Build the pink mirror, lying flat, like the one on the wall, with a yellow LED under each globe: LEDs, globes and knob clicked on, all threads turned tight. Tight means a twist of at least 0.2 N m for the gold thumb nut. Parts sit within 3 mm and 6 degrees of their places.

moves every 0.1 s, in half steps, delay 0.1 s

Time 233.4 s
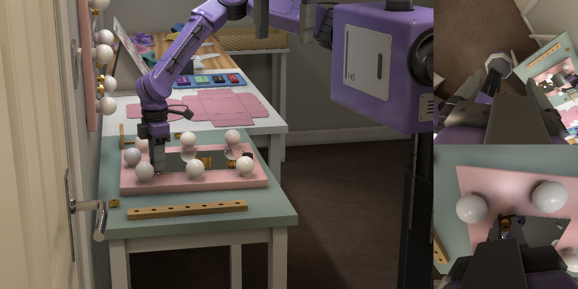C518 R459654682500600500473500596024e511549725 L531553575500600500427500568094e605516539

R500498500500654500500
R500498500500654500500
R500498500500654500500e500472452
R500498500500654500500
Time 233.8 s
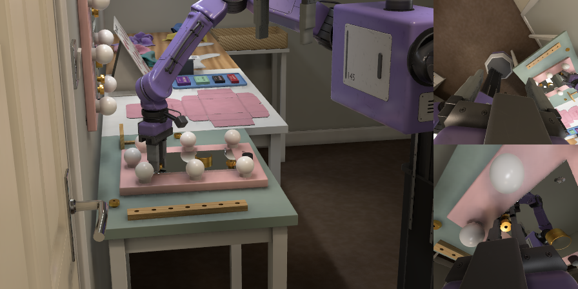C518 R459654682500600500562500579024e511543716 L531553575500600500427500568094e605516539

R500498500500654500500
R500498500500654500500e503478443
R500498500500648500500
R500498500500608500500
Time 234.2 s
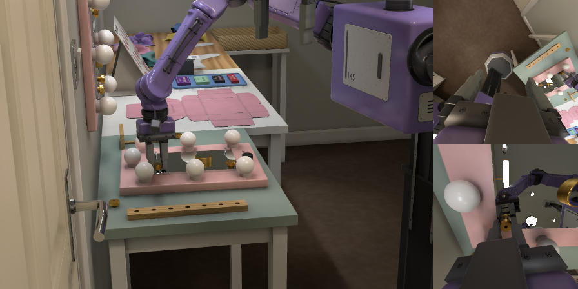C518 R459654682500600500600500507024e512539708 L531553575500600500427500568094e605516539

R500498500500562500500
hold
R500498500500508500500
hold
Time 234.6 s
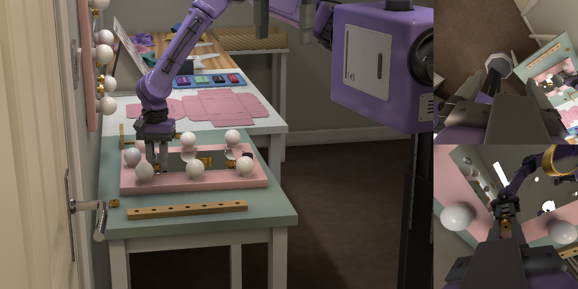C518 R459654682500600500598500480024e512538705 L531553575500600500427500568094e605516539

hold
R500498500500454500511
R501498498500408500500e495514540
R501498498500368500500
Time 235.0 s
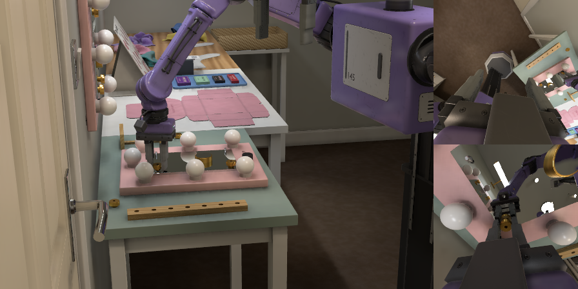C518 R459654682500600500599500490035e512538705 L531553575500600500427500568094e605516539

R500500500500352500500
R499500502500348500500e495528557
R499502502500346500500
R500500500500346500500
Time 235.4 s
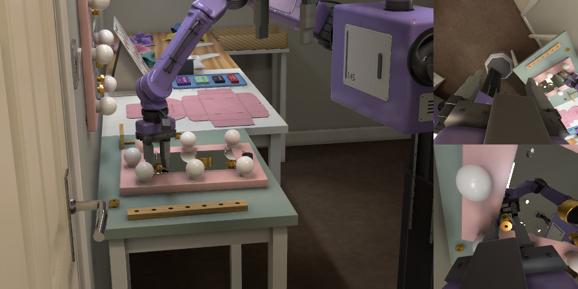C518 R459654682500600500578500563035e511541713 L531553575500600500427500568094e605516539

R500500500500346500500e499534551
R500500500500348500500
R499500502500348500500
R499500502500348500500e502534540
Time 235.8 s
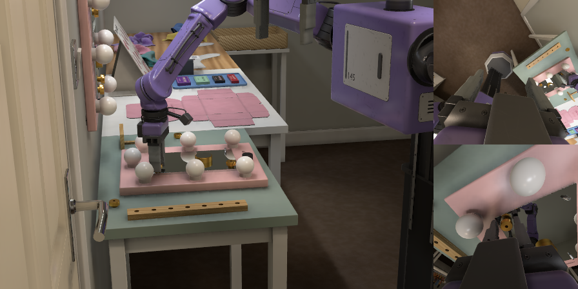C518 R459654682500600500505500600035e511546721 L531553575500600500427500568094e605516539

R500500500500346500500
R500500500500346500500e503536536
R500500500500346500500
R500500500499346502500
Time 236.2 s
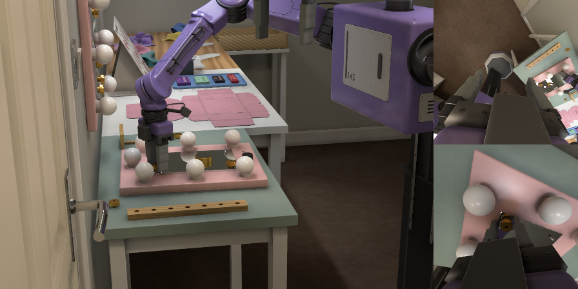C518 R459654682500600500423500563035e511553728 L531553575500600500427500568094e605516539

R500500500499346502500e503530526
R500498500500346500500
R500498500500346500500
R500500500500346500500e505528520
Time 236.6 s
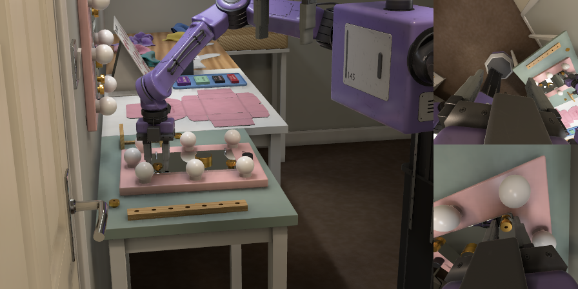C518 R459654682500600500400500495035e512556731 L531553575500600500427500568094e605516539

R500500500500346500500
R500500500500346500500
R500500500500346500500e504528516
R500500500500346500500
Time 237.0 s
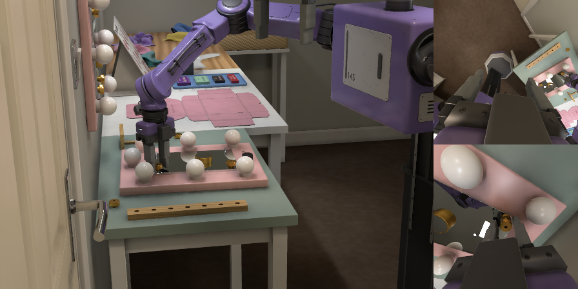C518 R459654682500600500436500423035e512560734 L531553575500600500427500568094e605516539

R500500500500362500500
R500500500499440502500
R500500500499528502465e500496500
R500500500500602500500
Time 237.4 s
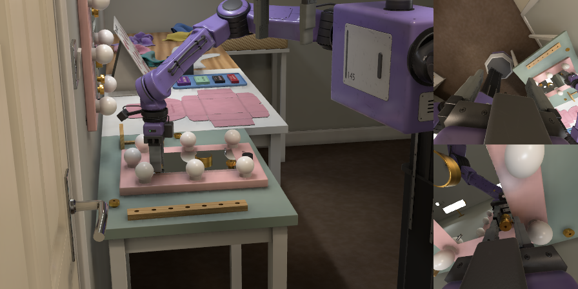C518 R459654682500600500488500401025e513563735 L531553575500600500427500568094e605516539

R501500498498638499500
R501500498500650500500e497482489
R501500498500654500500
R501500498500654500500
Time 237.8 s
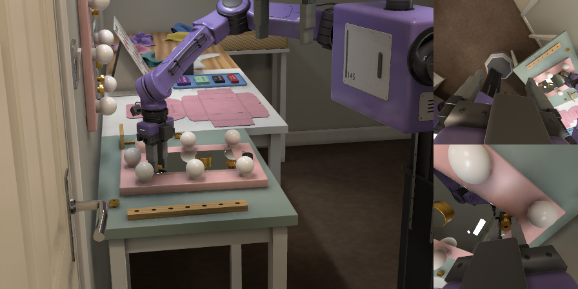C518 R459654682500600500430500429024e512561734 L531553575500600500427500568094e605516539

R501500498500654500500
R501500498500654500500e497472481
R501500498500654500500
R501500498500654500500e497476481
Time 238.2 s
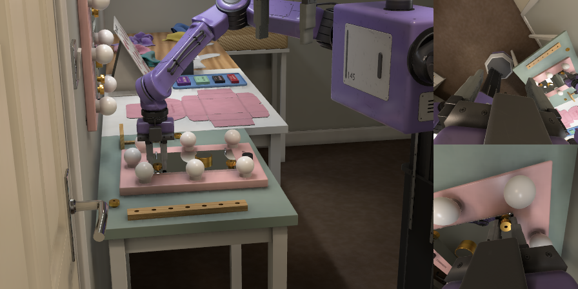C518 R459654682500600500401500515024e512556731 L531553575500600500427500568094e605516539

R501500498500654500500
R501500498500654500500
R501500498500654500500e498468470
R501500498500654500500
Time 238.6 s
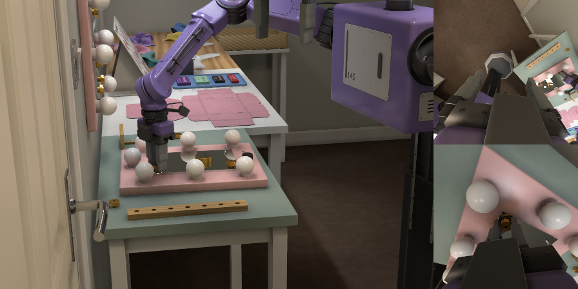C518 R459654682500600500436500577024e511552728 L531553575500600500427500568094e605516539

R501500498500654500500
R501500498500654500500e500466461
R501500498500656500500
R501500498500656500500e501470457
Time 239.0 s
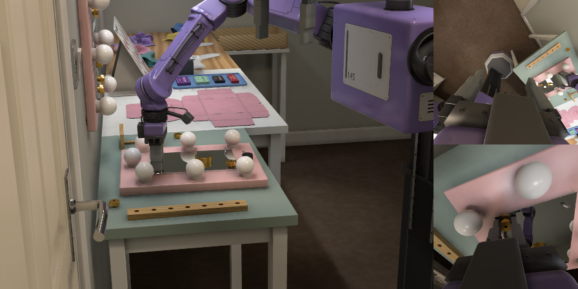C518 R459654682500600500525500597024e511546721 L531553575500600500427500568094e605516539

R500500500500654500500
R500500500500654500500
R500500500500654500500e504472447
R500500500500654500500
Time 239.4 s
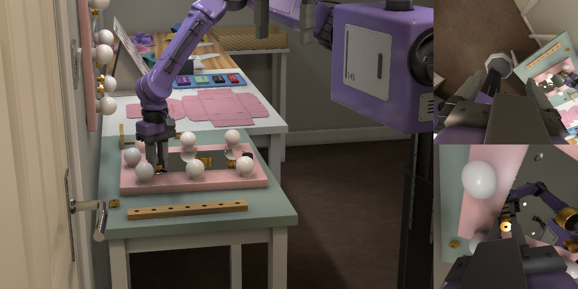C518 R459654682500600499589500546024e511541713 L531553575500600500427500568094e605516539

R500500500500646500500e505480452
R500498500500608500500
hold
hold
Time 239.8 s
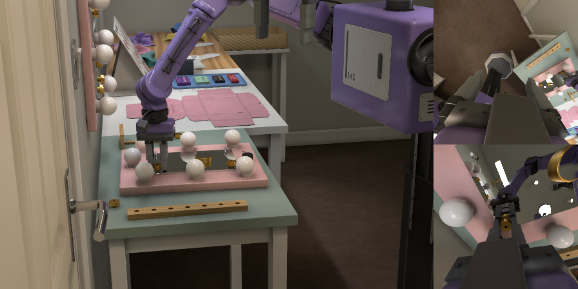C518 R459654682500600499599500483024e512539706 L531553575500600500427500568094e605516539

hold
hold
hold
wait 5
R500498500502454501511
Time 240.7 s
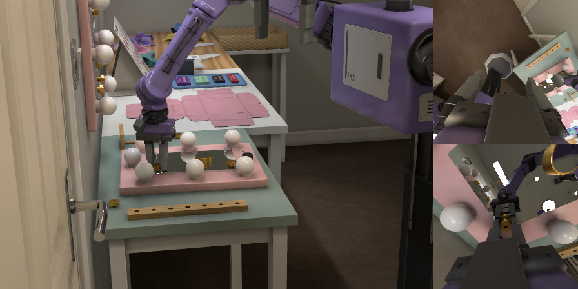C518 R459654682500600499598500480024e512538706 L531553575500600500427500568094e605516539

R500498500502408501500
R502498501500370500500e495520548
R501500502501354498500
R501500502500348500500e495530559
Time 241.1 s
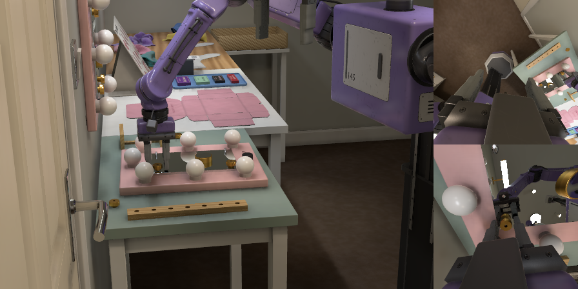C518 R459654682500600500596500526035e512539709 L531553575500600500427500568094e605516539

R499500502500346500500
R500500500500346500500e498532553
R500500500500346500500
R500500500500348500500
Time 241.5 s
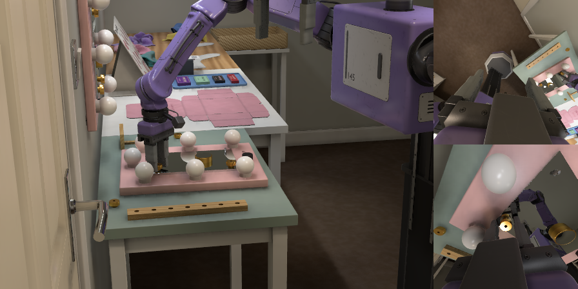C518 R459654682500600500545500589035e511544718 L531553575500600500427500568094e605516539

R500500500500348500500e501536544
R500500500500346500500
R500500500500346500500
R500500500500346500500e503534534
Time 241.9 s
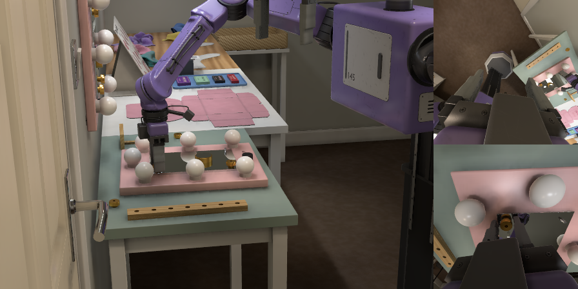C518 R459654682500600500455500589035e511550726 L531553575500600500427500568094e605516539

R500500500500346500500
R500500500500346500500
R499500502500346500500e505530526
R500500500500346500500
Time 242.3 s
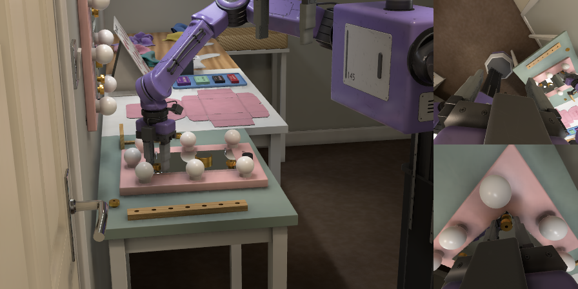C518 R459654682500600500407500536035e512554730 L531553575500600500427500568094e605516539

R498498499499346502500
R500500500500346500500e505528520
R500500500500346500500
R500500500500346500500
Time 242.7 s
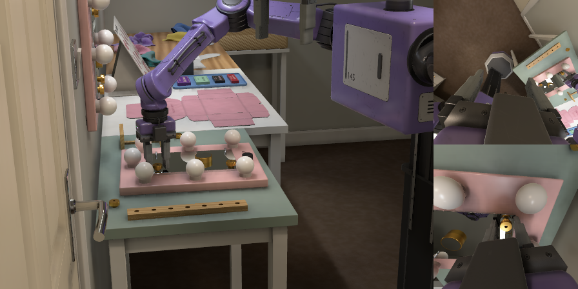C518 R459654682500600500411500455035e512559733 L531553575500600500427500568094e605516539

R500500500500346500500
R500500500500346500500e505522514
R500500500500362500500
R500500500500440500500
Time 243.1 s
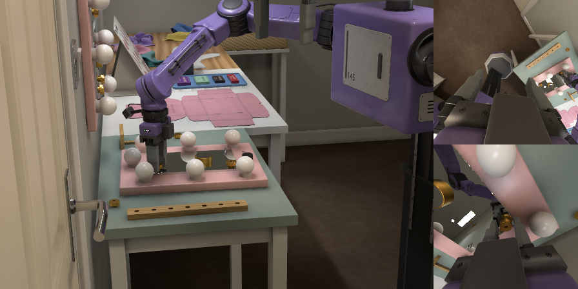C518 R459654682500600500482500402035e513563735 L531553575500600500427500568094e605516539

R500500500500530500465e500500500
R500500500500602500500
R500500500500638500500
R500500500500650500500
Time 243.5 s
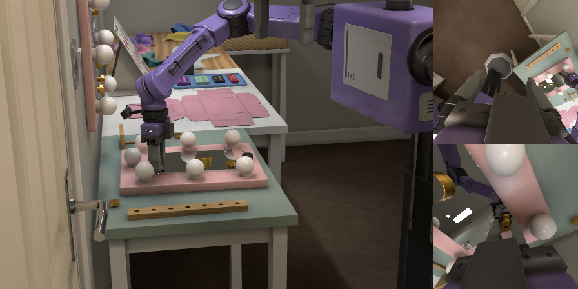C518 R459654682500600500463500407024e513563735 L531553575500600500427500568094e605516539

R500500500500652500500e499478489
R500500500500654500500
R500500500500654500500
R500500500500654500500e496474482
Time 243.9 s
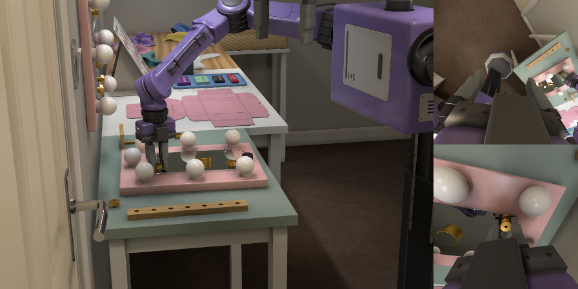C518 R459654682500600500404500474024e512558732 L531553575500600500427500568094e605517539

R500500500500654500500
R500500500500654500500e498474483
R500500500500654500500
R500500500500654500500
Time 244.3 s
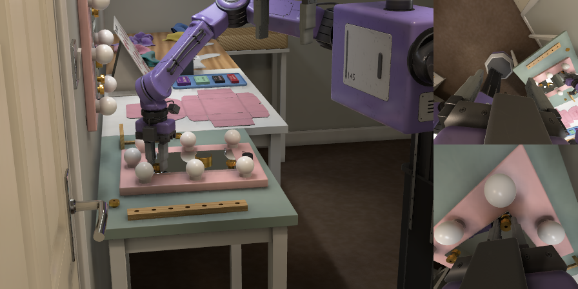C518 R459654682500600500416500554024e512554729 L531553575500600500427500568094e605516539

R500500500500654500500e498468470
R500500500500654500500
R500500500500654500500e498470468
R500500500500654500500
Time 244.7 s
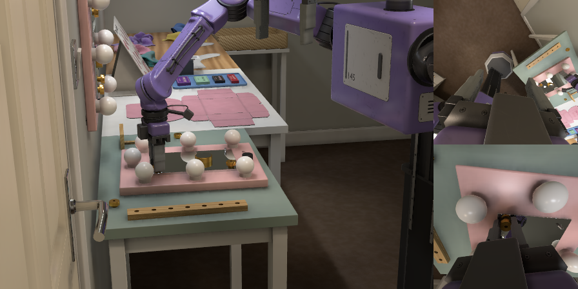C518 R459654682500600499473501596024e511550726 L531553575500600500427500568094e605516539

R500500500500654500500e500470463
R500500500500654500500
R500500500500654500500
R500500500501654498500e501470449
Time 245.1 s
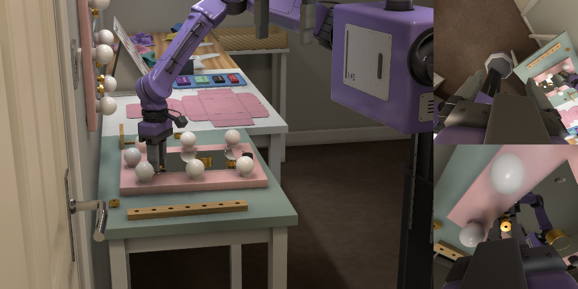C518 R459654682500600500562501579024e511544718 L531553575500600500427500568094e605516539

R500500500501654498500
R500500500500654500500e504476447
R500500500502648501500
R500498500502608501500
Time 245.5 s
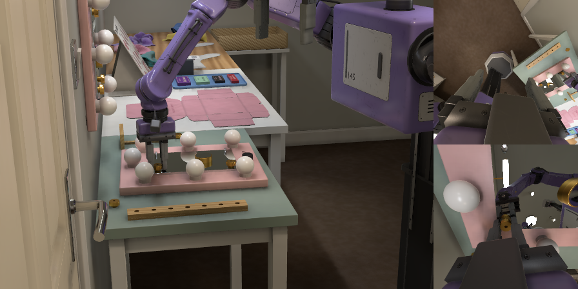C518 R459654682500600499599500517024e511541712 L531553575500600500427500568094e605516539

R500498500502562501500
hold
R500498500500508500500
hold
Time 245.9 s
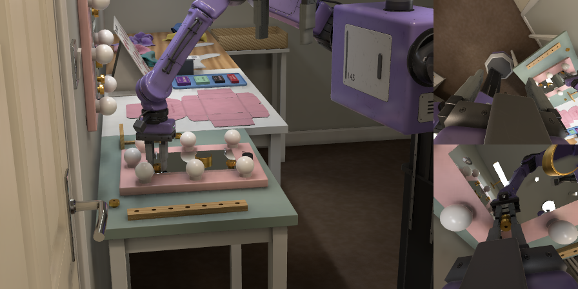C518 R459654682500600500598500480024e512539706 L531553575500600500427500568094e605516539

hold
R500498500500454500511
R500498500500408500500e495514540
R500500500500368500500
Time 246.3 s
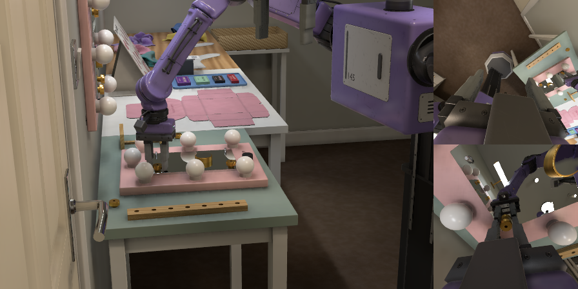C518 R459654682500600500600500498035e512539708 L531553575500600500427500568094e605516539

R501502502500352500500
R500502500500348500500e496530555
R500500500500348500500
R500498500500348500500
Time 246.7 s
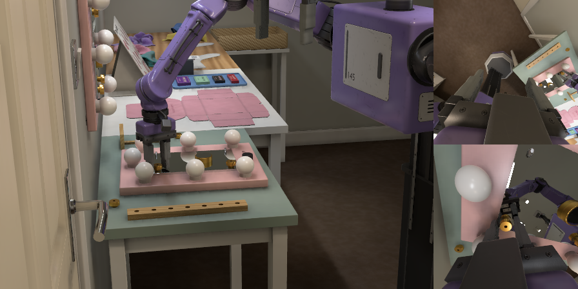C518 R459654682500600500571500571035e511543717 L531553575500600500427500568094e605516539

R500500500500346500500e500534548
R500500500500346500500
R500500500500346500500e501538544
R499500502500346500500
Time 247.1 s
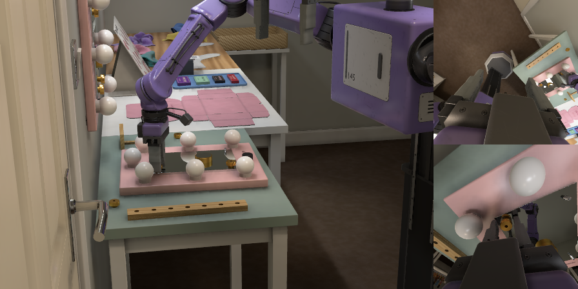C518 R459654682500600500495500600035e511548724 L531553575500600500427500568094e605516539

R500500500500346500500
R500500500500346500500e504532532
R500500500500346500500
R500500500500346500500
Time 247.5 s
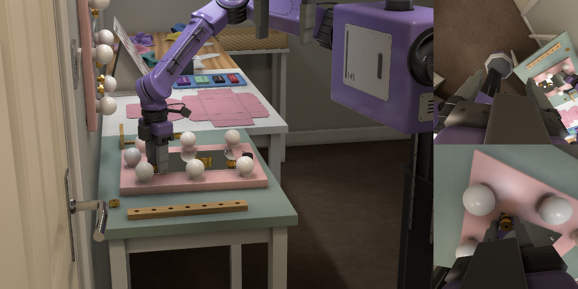C518 R459654682500600500423500563035e511554729 L531553575500600500427500568094e605516539

R500498500499346502500e503532526
R500500500500346500500
R500498500500346500500
R499500502500346500500e504528518
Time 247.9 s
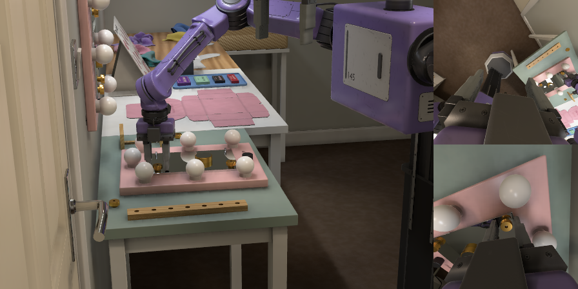C518 R459654682500600500401500485035e512558732 L531553575500600500427500568094e605516539

R500500500500346500500
R500500500500346500500
R500500500500362500500
R500500500500440500500e502512507
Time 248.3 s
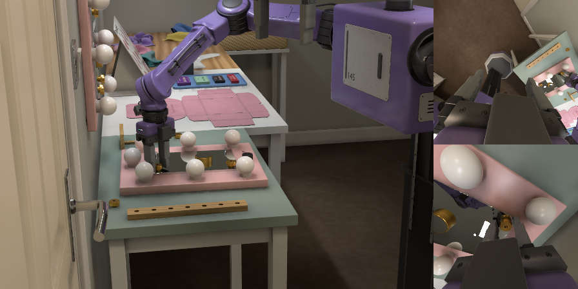C518 R459654682500600500444500417035e512562734 L531553575500600500427500568094e605516539

R500500500500530500465
R500500500499602502500
R500500500499638502500e498480491
R500500500499650502500
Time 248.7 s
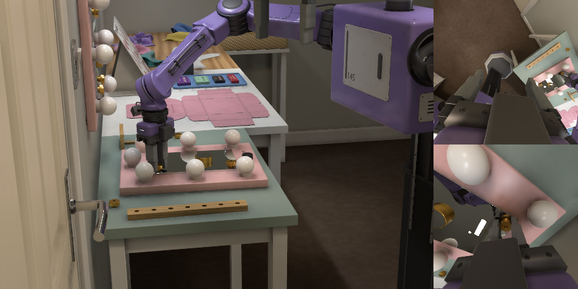C518 R459654682500600500429500430025e512561734 L531553575500600500427500568094e605516539

R500500500500652500500
R500500500500654500500e498476485
R500500500500654500500
R500500500500654500500
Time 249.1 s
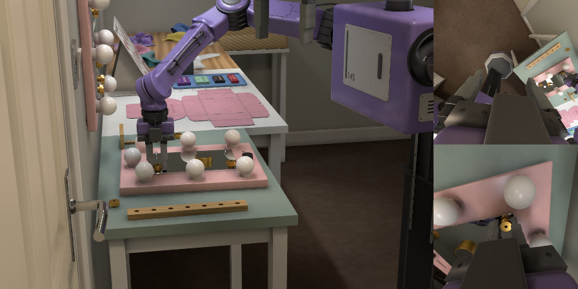C518 R459654682500600500401500515025e512557731 L531553575500600500427500568094e605516539

R500500500500654500500e497472479
R500500500500654500500
R500500500500654500500
R500500500500654500500e500466471
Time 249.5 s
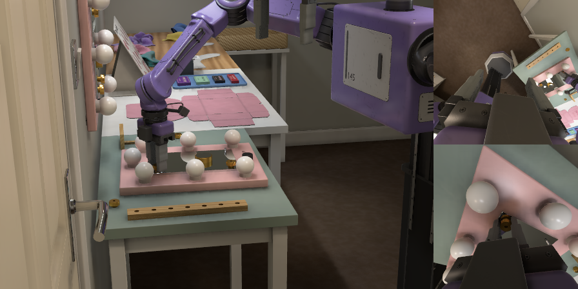C518 R459654682500600500436500577025e511553729 L531553575500600500427500568094e605516539

R500500500500654500500
R500500500500654500500e499468465
R502500501500654500500
R502500501500654500500e500470461
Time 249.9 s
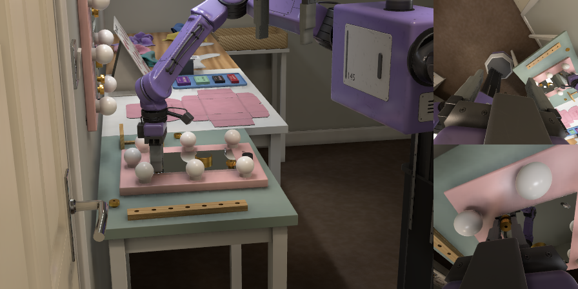C518 R459654682500600500525500597025e511547722 L531553575500600500427500568094e605516539

R502500501500654500500
R500500500500654500500
R500500500500654500500e502472447
R500500500500654500500
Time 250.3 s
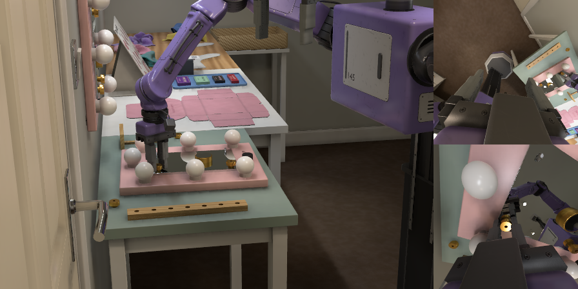C518 R459654682500600499588500547025e511542714 L531553575500600500427500568094e605516539

R500500500502648501500e503478449
R500500500502608501500
R500500500502562501500
R500500500500526500500
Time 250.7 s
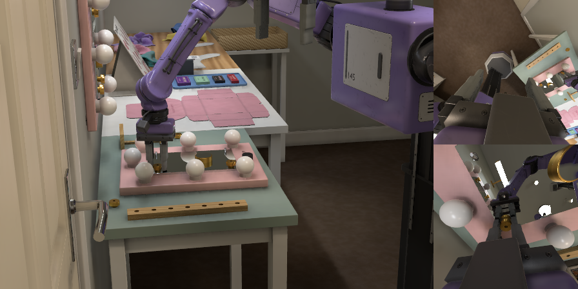C518 R459654682500600500599500483025e512539708 L531553575500600500427500568094e605516539

hold
hold
hold
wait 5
R500502500500456500510
